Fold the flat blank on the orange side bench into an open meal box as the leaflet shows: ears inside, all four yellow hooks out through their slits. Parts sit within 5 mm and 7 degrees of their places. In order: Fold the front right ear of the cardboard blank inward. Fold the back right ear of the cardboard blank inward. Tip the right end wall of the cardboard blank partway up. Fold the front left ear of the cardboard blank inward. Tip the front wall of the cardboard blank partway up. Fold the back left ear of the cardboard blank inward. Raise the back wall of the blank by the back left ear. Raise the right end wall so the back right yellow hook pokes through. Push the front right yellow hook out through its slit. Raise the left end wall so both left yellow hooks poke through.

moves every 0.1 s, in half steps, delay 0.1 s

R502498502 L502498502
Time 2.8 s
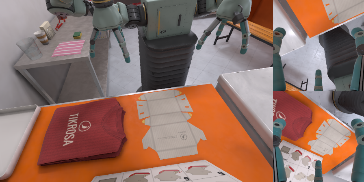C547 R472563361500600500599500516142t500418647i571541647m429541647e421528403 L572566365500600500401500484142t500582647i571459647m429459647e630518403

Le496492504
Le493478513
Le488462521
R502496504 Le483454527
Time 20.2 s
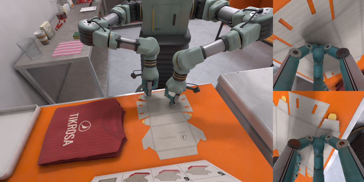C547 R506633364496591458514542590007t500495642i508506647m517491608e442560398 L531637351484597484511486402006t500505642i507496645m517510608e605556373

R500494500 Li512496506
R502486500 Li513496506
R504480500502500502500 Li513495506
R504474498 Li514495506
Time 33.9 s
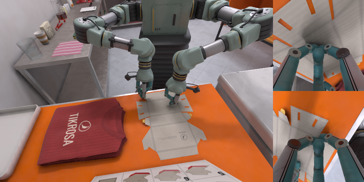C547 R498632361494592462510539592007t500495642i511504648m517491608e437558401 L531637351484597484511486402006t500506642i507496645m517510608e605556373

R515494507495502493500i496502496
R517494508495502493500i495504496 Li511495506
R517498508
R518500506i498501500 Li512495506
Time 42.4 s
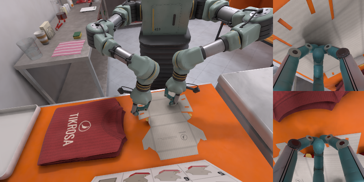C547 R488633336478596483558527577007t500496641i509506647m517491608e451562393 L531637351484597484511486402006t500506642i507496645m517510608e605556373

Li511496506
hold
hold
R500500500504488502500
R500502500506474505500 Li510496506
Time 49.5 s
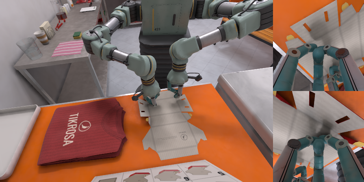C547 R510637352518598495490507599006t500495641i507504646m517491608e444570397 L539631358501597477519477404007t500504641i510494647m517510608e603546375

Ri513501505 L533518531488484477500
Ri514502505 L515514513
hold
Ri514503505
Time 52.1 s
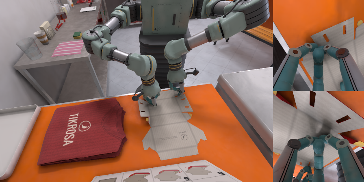C547 R510637352518598495490507599006t500495641i508505646m517491608e444570397 L545637365519594471525467409007t500505642i510496647m517510608e593545374

Ri511502505 L496486502500500500500i494496498
L494482501i493496497
Ri510501505 L490478503i491496495
L486478503i491496494
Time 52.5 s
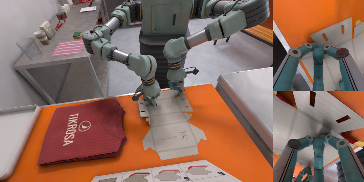C547 R510637352518598495490507599006t500495641i508505646m517491608e444570397 L544635365519594471525467409007t500504642i510495647m517510608e592544374

Ri509501505 L482478502i489496494
Ri509500505 L488480503i488496495
L498486502i488497496
Ri509501505 L514500499i489497499
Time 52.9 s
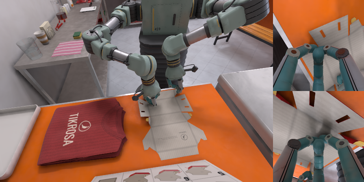C547 R510637352518598495490507599006t500495641i508504646m517491608e444570397 L542631365519594471525467409005t500504641i506493645m517510608e591541375

L526516496i496500501
Ri511502505 L526528496i504504502
Ri513503505 L518536500i507504501
Ri514503505 L502526500i506503501
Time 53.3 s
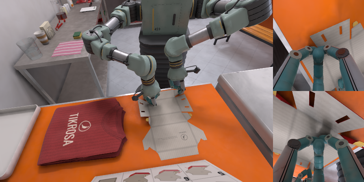C547 R510637352518598495490507599006t500495642i508505646m517491608e444570397 L546635365519594471525467409006t500505642i504492646m517510608e594543374

L490514501
Ri514503506 L486500503
Ri513503506 L488494503i502502500
Ri512502506 L494488503498498504500i501502500
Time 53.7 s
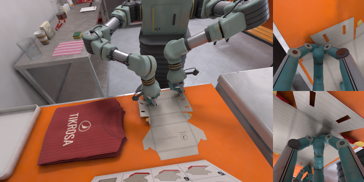C547 R510637352518598495490507599006t500495641i508505646m517491608e444570397 L544637365519594471525467409007t500505642i510495647m517510608e592545374

Ri512502505 L496480502495498506500i499501500
Ri511501505 L496478502495496510500i496500499
L496478502495496510500i494499498
Ri510501505 L492482503495496510500i492498497
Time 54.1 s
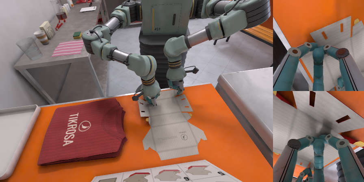C547 R510637352518598495490507599006t500495641i508505646m517491608e444570397 L543634365516594469528466410007t500504642i510496647m517510608e594543374

L490484503495496510500i490497497
Ri509501505 L486486503495498508500i490497497
L486488503495498508500i490496497
L484492503495498508500
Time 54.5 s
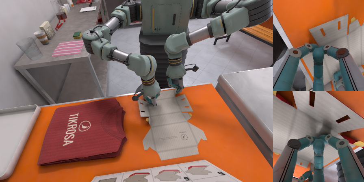C547 R510637352518598495490507599006t500495641i508505646m517491608e444570397 L541631365512593466531464412005t500504642i507495646m517510608e595542375

L484496503495498508500i498499499
Ri510501505 L484500504i502501500
Ri511501505 L484502503i503503500
L484502503i502502500
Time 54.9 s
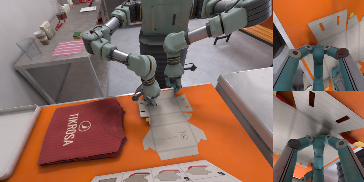C547 R510637352518598495490507599006t500495641i508505646m517491608e444570397 L538631366509593465533464413006t500504642i507494646m517510608e593543375

Ri512502505 L484504501
L486504501
L488506501
L490506501
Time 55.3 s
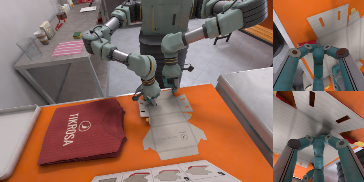C547 R510637352518598495490507599006t500495641i508505646m517491608e444570397 L536632366509593465533464413006t500504642i508494647m517510608e591544374

L492506501
L496504502
hold
R502512502 L498492500502500498500
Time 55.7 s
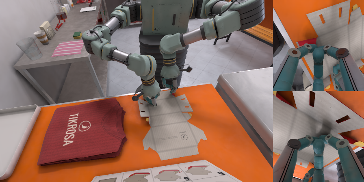C547 R510637352518598495490507599006t500495641i508505646m517491608e444570397 L534633366509593465533464413006t500504642i508494646m517510608e590545374

R502508502 L498482498
R502504502i512501505 L501468492502502496500
R500500502i511501505 L507460491504502496500
R500498502 L507468495504500502500
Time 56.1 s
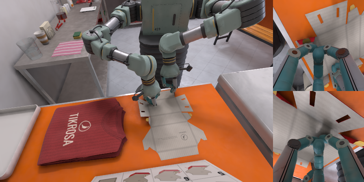C547 R510637352518598495490507599007t500495641i509505647m517491608e444570397 L534630365510593466532464412007t500504642i508494646m517510608e589543375

R500494502i510502505 L504480500507494511500
R500486502i508502504 L497494510508490523500e547516496
R500478500i506502502 L492500517511486533500
R507480487498500496500i501503500 L487502527513486537500
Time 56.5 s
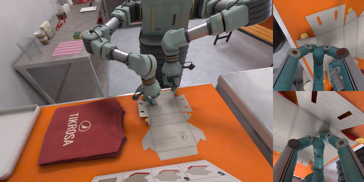C547 R510636352518598495490507599010t500496641i514505650m517491608e444569396 L534627365505595470537470412007t500504642i508494646m517510608e594542375

R515484471495500491500i495501497 L485504533514486540500
R524492454493500489500i494499497 L483508537516486540500
R529500446491500487500i495498498 L481514536516484540500
R522506458 L483518531517484538500
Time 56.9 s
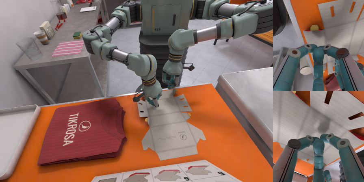C547 R514633345523597492491510599007t500496641i510506647m517491608e446569395 L530628371483596478550489414007t500504642i508494646m517510608e607552374

R514512477 L487522527517486536500
R505514494498500498500 L494522518515488532500
R500516500 L497520512512492523500
R500520502 L499512506507494515500
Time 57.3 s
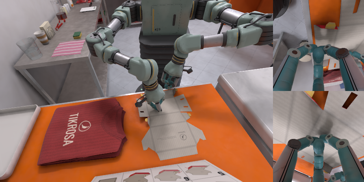C547 R516636342525596491491512599007t500496641i509505647m517491608e448572395 L528632375467593485557507418007t500504642i508494646m517510608e616563375

R498520502
R500518504
hold
R502514502i503501502
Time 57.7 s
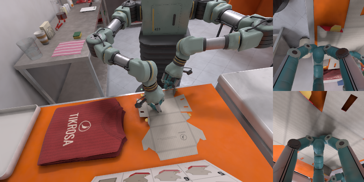C547 R515637342525596490491513599005t500495641i507504645m517491608e448573395 L528633375464592485558509419007t500504642i508494646m517510608e617565375

Ri506501504
Ri508502505
Ri509502505
R502514504i510501505 L496500500
R501516506i511501505 L486500499
R501516508 L474500498e473500491
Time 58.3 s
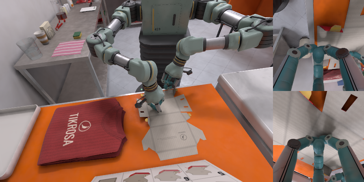C547 R515637342525596490491513599005t500495641i507504645m517491608e448573395 L528633375464592485558510419007t500504642i508494646m517510608e617565375

Ri511502505 L462500496e461496490
L454500496
Ri511504506 L450502495
Ri511505506 L450502495500498500500
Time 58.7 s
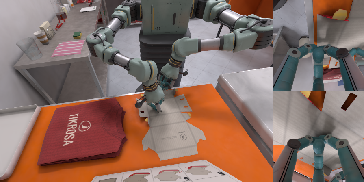C547 R515637343526596490491513599006t500495642i507503645m517491608e448573395 L521634374464592485558510419007t500504642i508494646m517510608e610565373

Ri512506506 L452500496
Ri512507506 L456502496
Ri512508506 L464500497
Ri513509506 L476504498
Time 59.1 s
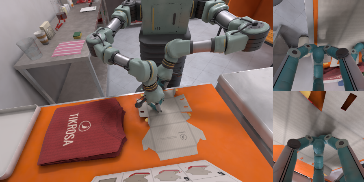C547 R515637343526596490491513599006t500495642i507503645m517491608e448573395 L514634373464592485558510419007t500504642i508494646m517510608e604566372

Ri513510506 L488510499
L496514500
Ri512510506 L500514500
L502510498
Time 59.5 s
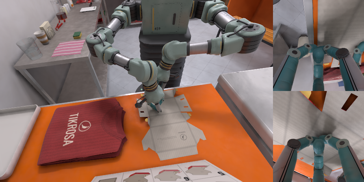C547 R515637342526596490491513599006t500495641i508504645m517491608e448573395 L511636373464592485558510419007t500504642i508494646m517510608e600568372

Ri511509506 L502504496
Ri510509506 L503502492
Ri509508506 L503500490i502503500
Ri508508506 L501500492i503505501
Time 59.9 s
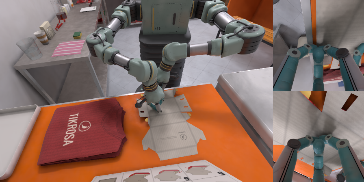C547 R515637342526596490491513599006t500495641i507504645m517491608e448573395 L512637372464592485558510419006t500504642i507493646m517510608e601568372

L501498492i503506501
R501516506i508508506 L501496494i503509501
L503492494i503510500
Ri509509506 L503486494i502512499
